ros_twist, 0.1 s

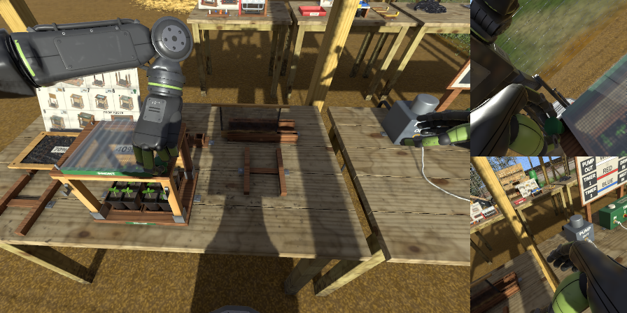R 454 -359 316, 57 58 -58, 71 -70 0, 79, tips 15 0 124, 21 94 125, 4 94 125, -12 93 122, -28 95 107. L 389 170 273, 2 4 -100, 98 -18 1, 20, tips 14 -29 124, 24 -64 125, 6 -64 125, -10 -43 56, -22 -42 51. Base. Head 2 48. Camera 101 2 609, 67 3 -74, 4 -100 0

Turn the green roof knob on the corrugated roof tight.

right_twist: {linear: {x: 0.000, y: 0.000, z: 0.000}, angular: {x: 0.00, y: 0.00, z: 0.00}}
right_gripper: {position: 0.079}
right_thumb: {thumb_x: 0.000, thumb_y: 0.000, thumb_z: 0.000}
right_index: {index_x: 0.000, index_y: 0.000, index_z: 0.000}
right_middle: {middle_x: 0.000, middle_y: 0.000, middle_z: 0.000}
right_ring: {ring_x: 0.000, ring_y: 0.000, ring_z: 0.000}
right_little: {little_x: 0.000, little_y: 0.000, little_z: 0.000}
left_twist: {linear: {x: 0.001, y: -0.003, z: 0.000}, angular: {x: 0.00, y: 0.00, z: 0.00}}
left_gripper: {position: 0.005}
left_thumb: {thumb_x: 0.002, thumb_y: 0.034, thumb_z: 0.014}
left_index: {index_x: 0.007, index_y: -0.016, index_z: 0.005}
left_middle: {middle_x: 0.000, middle_y: 0.000, middle_z: 0.000}
left_ring: {ring_x: 0.000, ring_y: 0.000, ring_z: 0.000}
left_little: {little_x: 0.000, little_y: 0.000, little_z: 0.000}
cmd_vel: {linear: {x: 0.000, y: 0.000}, angular: {z: 0.00}}
head: {pan: 0.00, tilt: 0.00}
